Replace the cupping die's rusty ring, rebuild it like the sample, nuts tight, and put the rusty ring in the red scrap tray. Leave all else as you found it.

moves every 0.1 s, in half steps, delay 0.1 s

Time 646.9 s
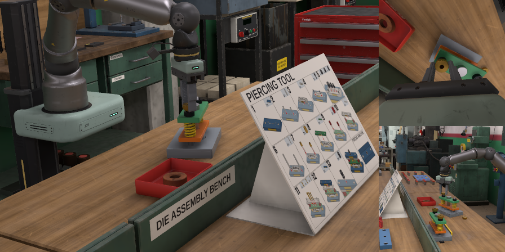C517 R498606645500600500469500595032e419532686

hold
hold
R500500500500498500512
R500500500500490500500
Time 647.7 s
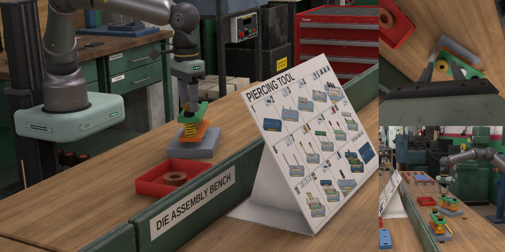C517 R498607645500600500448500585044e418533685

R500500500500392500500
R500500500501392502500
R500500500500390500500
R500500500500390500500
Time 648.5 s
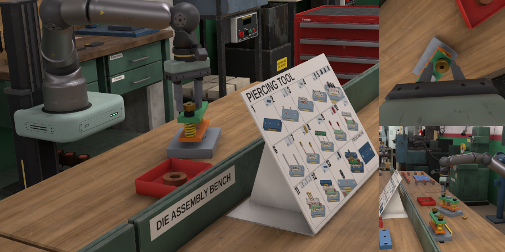C517 R498607645500600500420500440044e413543677

R500500500500392500500
R500500500500392500500
R498502501500392500500
R500500500500392500500
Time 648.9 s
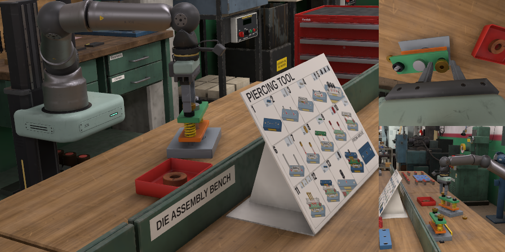C517 R498606645500600500491500400044e412548674

R500500500500390500500
R503500501500390500500
R500502500498392501500
R500500500500392500500
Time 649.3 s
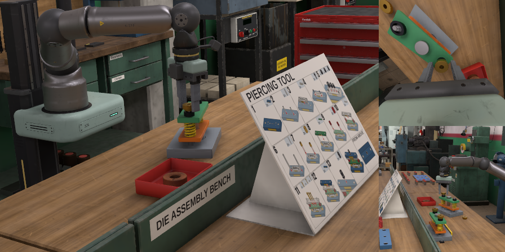C517 R498606645500600500568500427044e412553671

R498500501500392500500
R500500500500390500500e499504498
R500500500500390500500
R502500499500394500500
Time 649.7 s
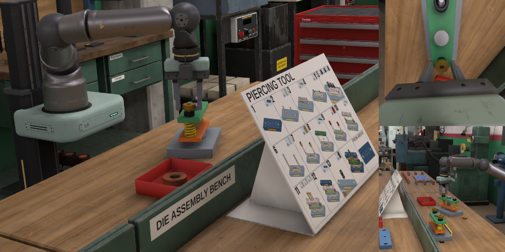C517 R498606645500600500600500502044e412556670

R500502500500404500500e499494503
R500500500500418500476
R500498500500454500500e497494503
R500502500500494500500
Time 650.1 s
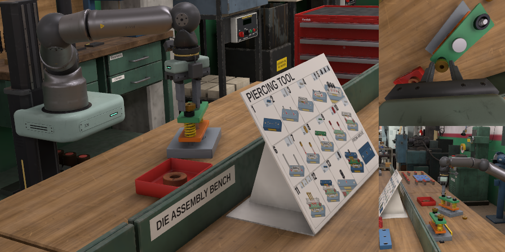C517 R498606645500600500578500563032e412556670

R500502500500536500500
R500502500500568500500
R500502500500592500500
R500502500500604500500
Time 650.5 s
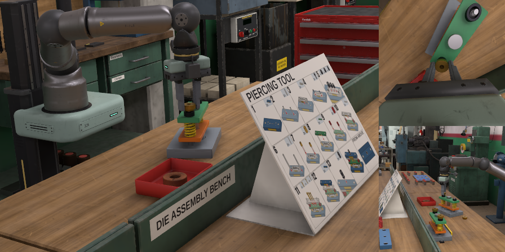C517 R498606645500600500594500534032e412553671

R500502500500608500500
R502502499500610500500
R502502499500610500500
R502502499500608500500
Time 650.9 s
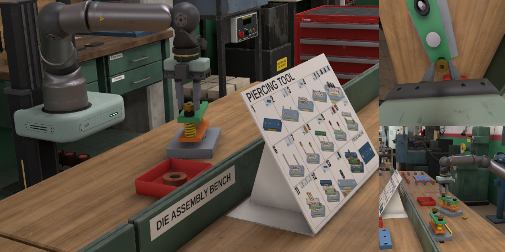C517 R498606645500600500588500453032e412549673

R502502499500610500500
R502502499498610501500
R502502499498608501500
R502502499500608500500
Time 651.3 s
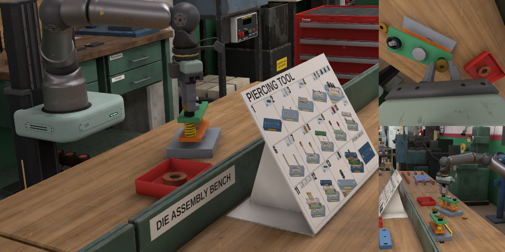C517 R498607645500600500524500403032e413544676

R502502499500610500500
R502502499500610500500
R502502499500610500500
R502502499498608501500
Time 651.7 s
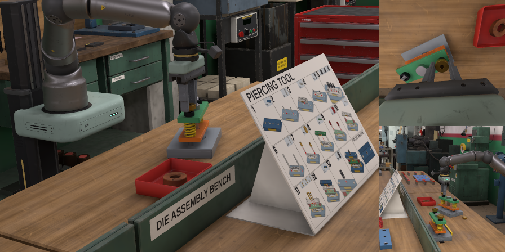C517 R498607645500600501444500417032e415539680

R502502499498608501500
R502502499500610500500
R502502499500610500500
R502502499500610500500e508490509
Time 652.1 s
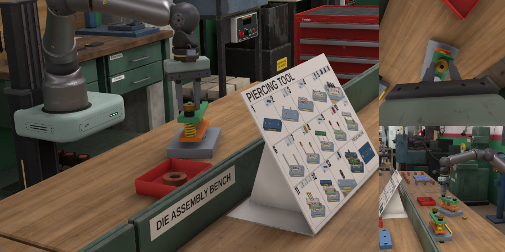C517 R498607645500600500401500486032e417535683

R502502499500608500500e500500500
R502502499500608500500e502502499
R501502497500608500500e502502499
R502502499500608500500e501504497
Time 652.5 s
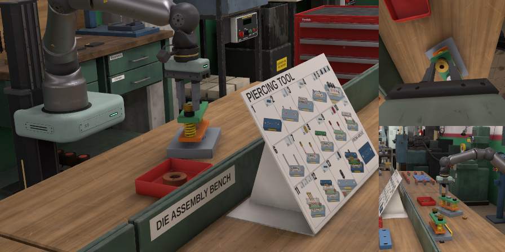C517 R498607645500600500423500564032e418533685

R502502499500598500500e501502497
R500502500500582500500
R500502500500548500500
hold
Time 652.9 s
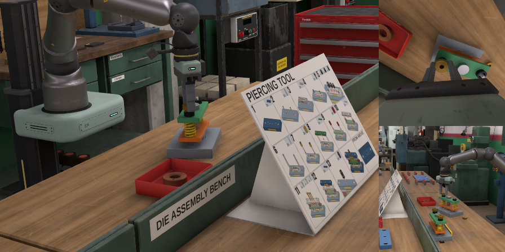C517 R498607645500600500480500598032e418533685

hold
R500502500501498502512
R500502500501490502500
R502500499500462500500
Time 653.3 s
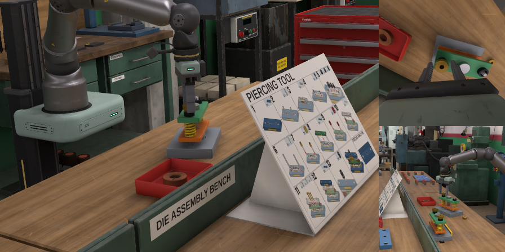C517 R498607645500600500482500598044e419533685

R500498500499430498500
R499500498500408500500
R499500498500398500500
R500500500500392500500
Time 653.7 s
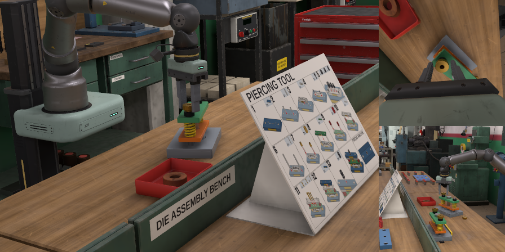C517 R498607644500600500432500573044e417535683

R498500501500390500500
R500500500500392500500
R500500500500392500500
R500502500500392500500
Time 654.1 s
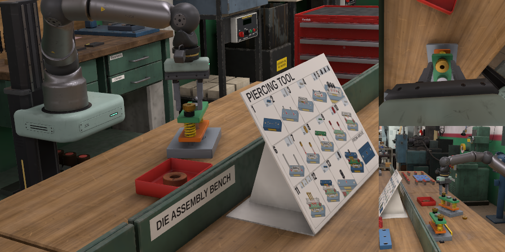C517 R498607645500600500400500499044e414540679

R500502500500390500500
R500500500500390500500
R500500500500392500500
R500500500500392500500
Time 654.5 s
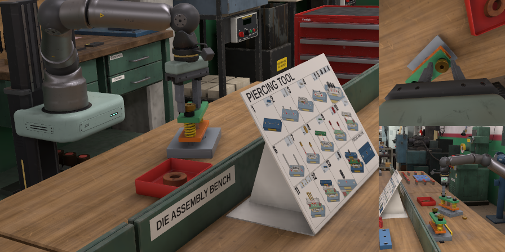C517 R498607645500600500434500425044e413546675

R500500500500390500500
R500500500498390501500
R500502500498392501500
R501500502500392500500
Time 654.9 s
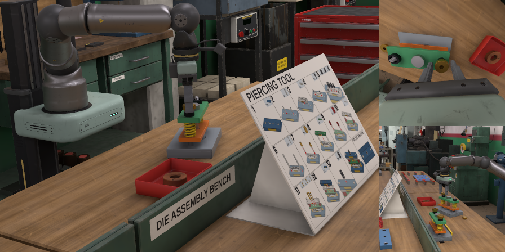C517 R498607645500600500512500401044e412550673

R500500500500390500500
R500500500500390500500
R500500500500390500500
R500500500500392500500e504502498
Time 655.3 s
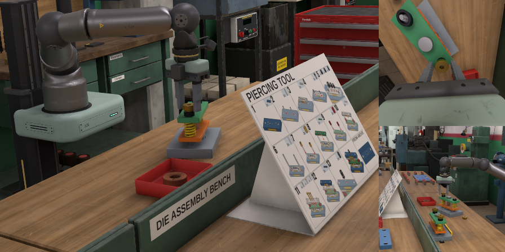C517 R498607645500600500582500443044e411555671

R500500500500392500500
R500500500500392500500
R500502500500394500500e501496502
R500500500500402500500
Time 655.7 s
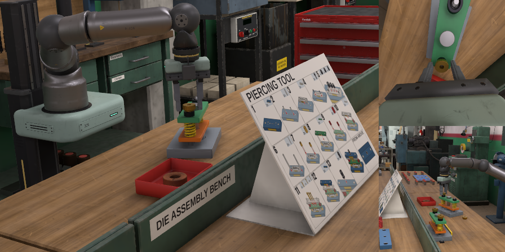C517 R498607645500600500598500522044e411557670

R501498502500418500476
R501502497500454500500
R502500499500494500500
R502500499500536500500
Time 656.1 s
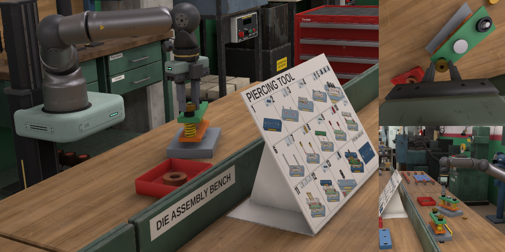C517 R498607645500600500577500564033e412557670

R502500499500570500500
R502500499500592500500
R502500499500604500500
R502500499498610501500
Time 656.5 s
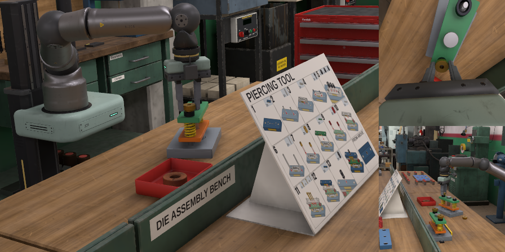C517 R498607645500600501599500515033e412554671

R502500499498612501500
R502500499498612501500
R502500499500612500500
R502500499500612500500
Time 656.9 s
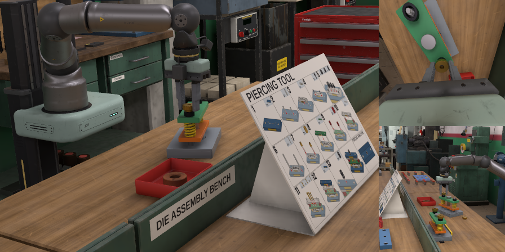C517 R498607645500600500577500437033e412549673

R502500499500612500500
R502500499500612500500
R502500499500612500500
R502500499500612500500
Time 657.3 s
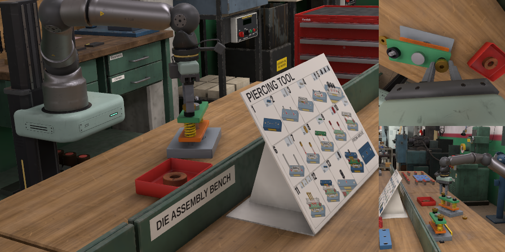C517 R498607645500600500504500400033e413544676

R502500499500612500500
R502500499500610500500
R502500499500610500500
R502500499500612500500
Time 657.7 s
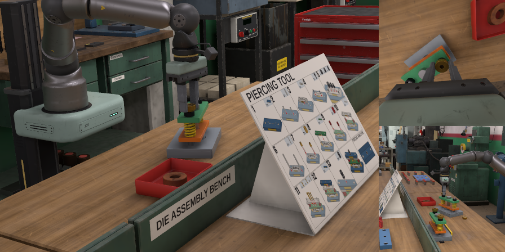C517 R498607645500600500429500430033e415539680

R502500499500612500500
R502500499500612500500
R502500499500610500500
R502500499500610500500e508490509
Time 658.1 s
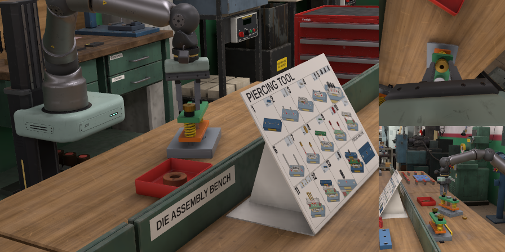C517 R498607645500600500400500507033e417535683

R502500499500610500500e501502497
R502500499500610500500e501502497
R502500499500608500500e502502499
R502500499500598500500
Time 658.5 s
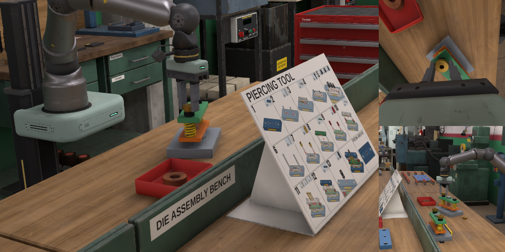C517 R498607645500600500438500579033e418533684

R502500499500582500500
R502500499500548500500
R502500499500516500500
hold
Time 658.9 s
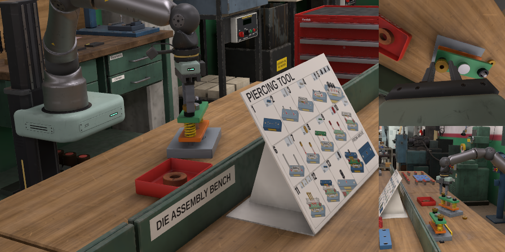C517 R498607645500600500482500598033e419532686

hold
R500500500500498500511
R500500500500492500500
R500500500500464500500
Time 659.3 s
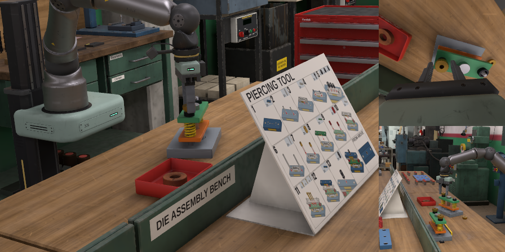C517 R498607645500600500481500598044e419532686

R499500498500434500500
R499500498500412500500
R500500500501400502500
R500502500501396502500
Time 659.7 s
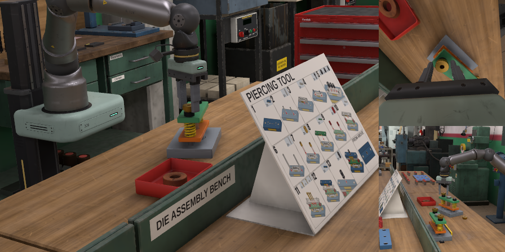C517 R498607645500600500433500575044e417534683

R501502502500394500500
R500500500500394500500
R500500500500394500500
R500500500500394500500
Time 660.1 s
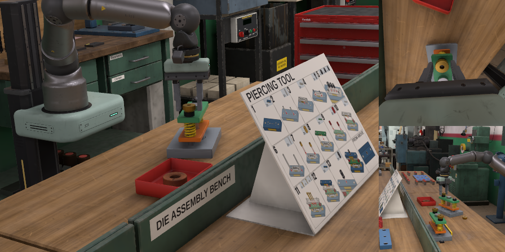C517 R498607645500600500400500503044e415540679

R500500500500394500500
R500500500501394502500
R500500500501394502500
R500500500500396500500
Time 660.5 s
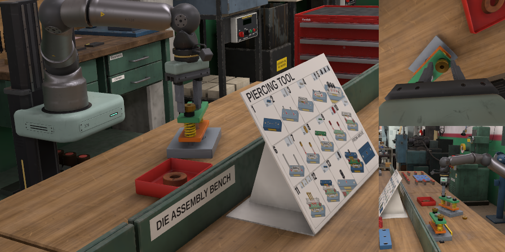C517 R498607645500600500429500429044e413545676

R500500500500396500500
R500502500500394500500
R500502500500394500500
R500500500500394500500
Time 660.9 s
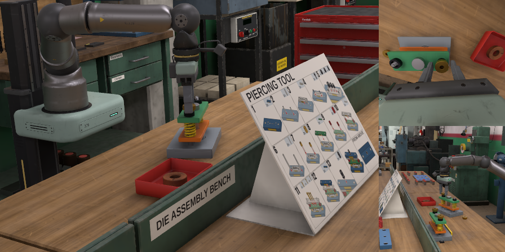C517 R498607645500600500502500400044e412549673

R500500500500394500500
R500500500500394500500
R500500500500396500500
R500500500500406500500
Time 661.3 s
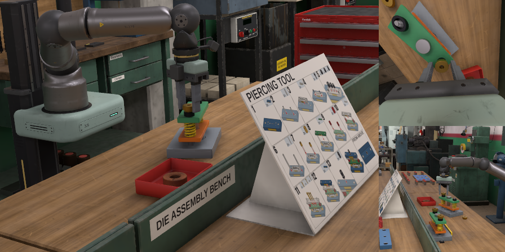C517 R498607645500600500574500433044e411554671

R500500500500422500476
R500500500500456500500
R502502499500494500500
R502502499500534500500
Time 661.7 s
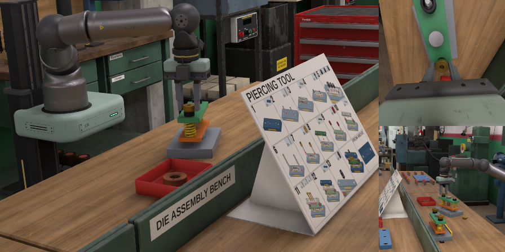C517 R498607645500600500596500473033e411556670

R502502499500566500500e501494502
R502502499500586500500
R502502499500598500500
R502502499500604500500
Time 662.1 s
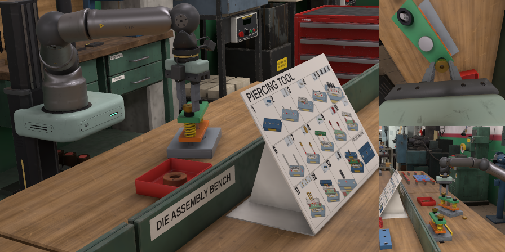C517 R498607645500600500570500429033e411555671

R502502499500606500500
R502502499500606500500
R502502499500606500500
R502502499500604500500
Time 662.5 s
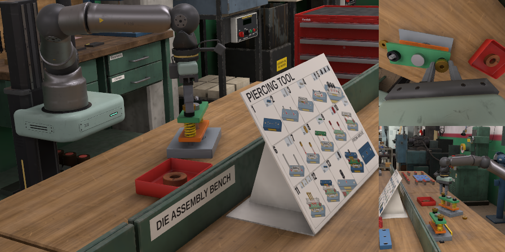C517 R498607645500600500498500400033e412550673

R502502499500604500500e507484510
R502502499500606500500
R502502499500606500500
R502502499500604500500
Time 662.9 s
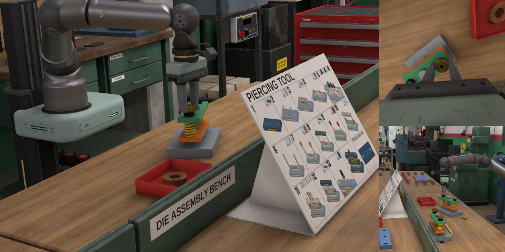C517 R498607645500600500428500431033e413546675

R502502499500604500500
R502502499500604500500
R502502499500604500500
R502502499500604500500
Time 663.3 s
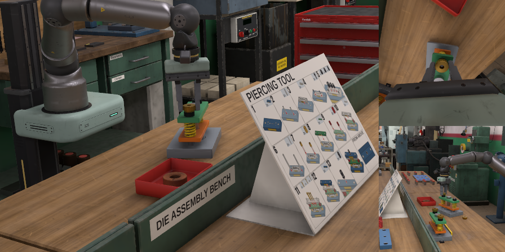C517 R498607645500600500400500503033e414541679

R502502499500604500500
R502502499500604500500
R502502499500604500500
R502502499500602500500
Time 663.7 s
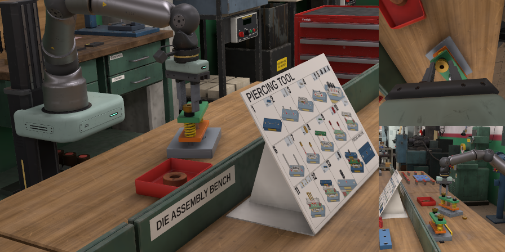C517 R498607645500600500432500573033e416536682

R502502499500600500500
R502502499500592500500
R502502499500578500500
R502502499500546500500
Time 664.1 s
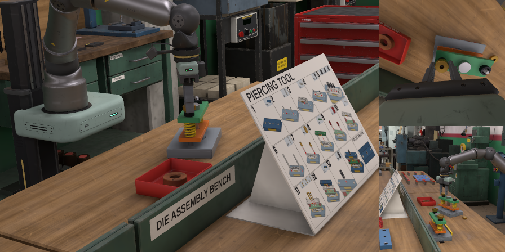C517 R498607645500600500497500600033e419532686

hold
hold
R500500500
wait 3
R500500500500500500517
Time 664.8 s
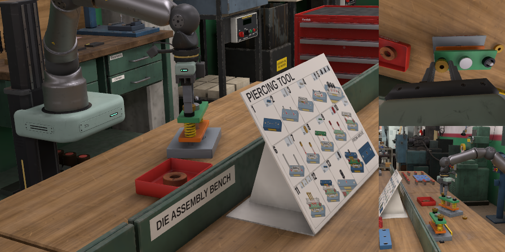C517 R498607645500600500511500599033e420531687

hold
hold
hold
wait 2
R500488500
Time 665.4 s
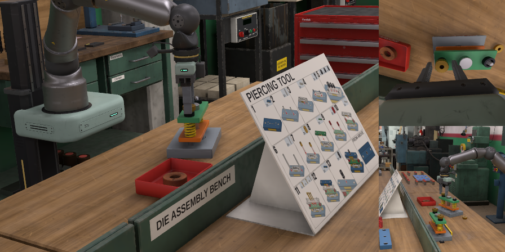C517 R498607645500600500511500599050e420531687

R500474500500498500500
R493466510500486500500
R485468520500470500500
R482474534500450500500
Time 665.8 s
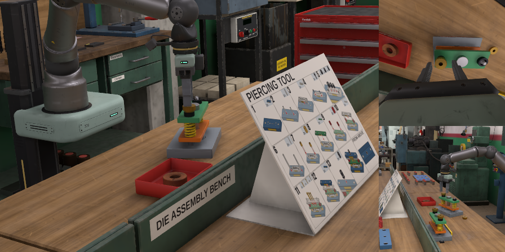C517 R497602646500600500503500600050e419529688

R487482549500434500500
R497490569501418502500
R505496585501406502503
R510500592500400500500
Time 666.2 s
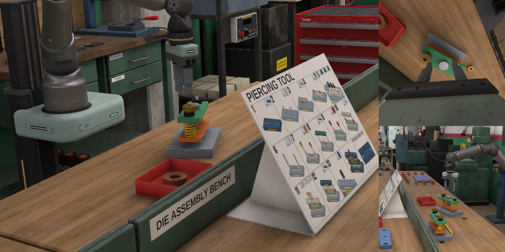C517 R495598659500600500450500587050e412525691

R509500594502398499500
R511504591503398501500
R514512586501400502500
R513528575500400500500
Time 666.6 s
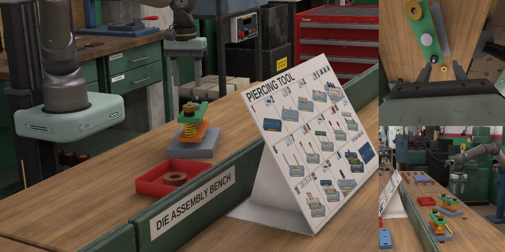C517 R497599679500600500403500526053e409523691

R515544563502398499500
R517564549503398501500
R520578541500400500503
R521582537500402500500
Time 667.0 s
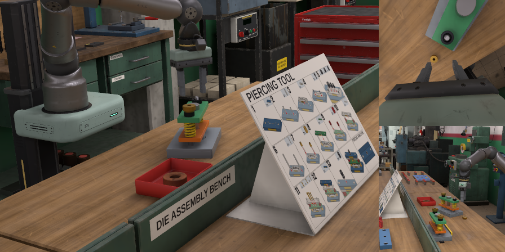C517 R501610692500600500413500450053e412531685

R517578534500406500500e532568464
R514566527500420500500
R511552521500436500500
R509534516500456500500
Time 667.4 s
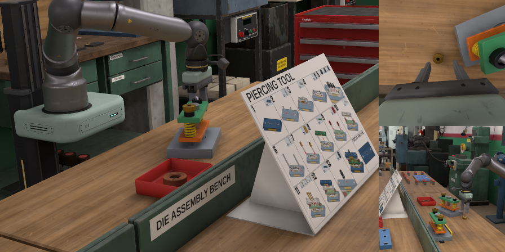C517 R504626699500600500463500407056e419544678

R506522508500476500500
R502510504500490500500
hold
hold
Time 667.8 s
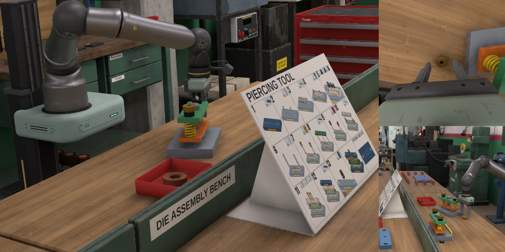C517 R506631701500600500479500402056e422549676

hold
hold
R500512500
R500526500
R501530502
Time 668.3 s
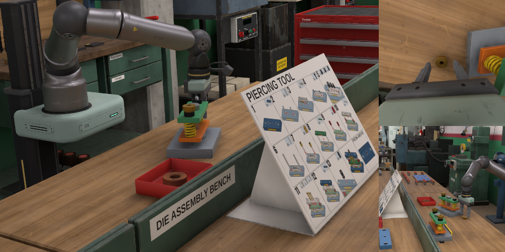C517 R506632701500600500479500402056e422549676

R498526501
R500516500
hold
hold
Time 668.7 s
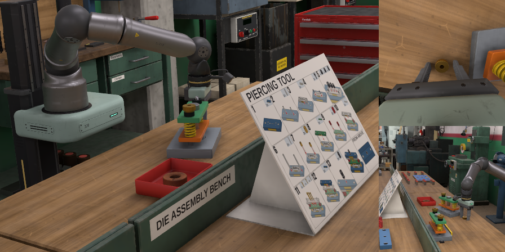C517 R506637701500600500479500402056e423551675

R499498498502500499464
hold
R500500500
hold
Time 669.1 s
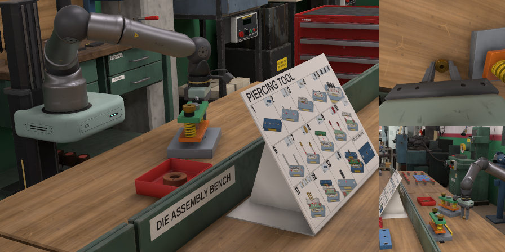C517 R506637701500600500479500402033e423552675

hold
hold
R500488500500496500500
R499476498500490500500
R499468492500470500500
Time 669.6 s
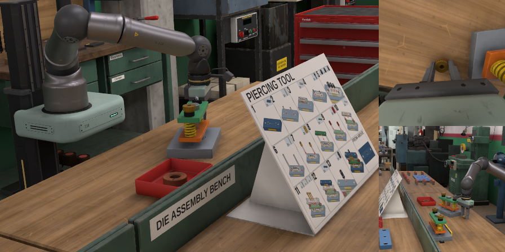C517 R506635701500600500481500402033e423551675

R499466487500446500500
R499460483500422500500e484512489
R497454477500406500500e483516486
R498450475500400500500e484514488
